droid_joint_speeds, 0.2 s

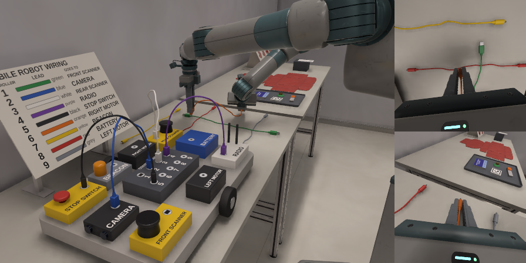R joints 77 5 -122 76 43 -93 -41, 720 -146 33, 53 -61 -59, -76 -65 0, 13. L joints 78 10 -93 42 87 -78 -118, 783 129 71, -2 -1 -100, 49 -87 0, 13. Torso joints 824. Base. Camera -289 996 542, 70 -59 -39, -65 -76 0

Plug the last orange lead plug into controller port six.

[0.18, 0.06, 0.47, 0.18, 0.57, -0.18, -0.04, 1.00, 0.07, 0.12, 0.07, 0.19, 0.10, -0.19, 0.17, 1.00, 0.000, 0.000, 0.000, 0.00]
